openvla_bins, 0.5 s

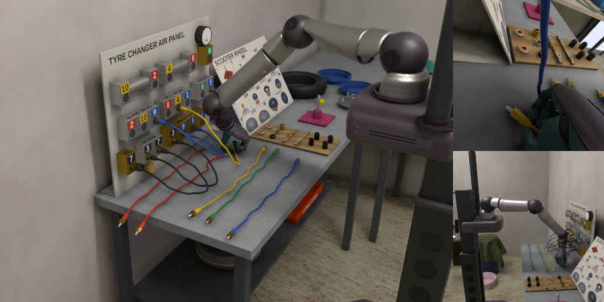R 21 1 1817, -17 81 56, 89 -11 43, 6, tips 17 32 106, 18 62 108, 6 44 74, -10 40 66, -21 39 60. Base. Camera 1616, 1 -89 -45

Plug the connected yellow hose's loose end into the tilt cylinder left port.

128 128 128 128 128 128 0 128 131 128 129 121 128 128 128 128 128 128 128 128 128 128 128 128 128
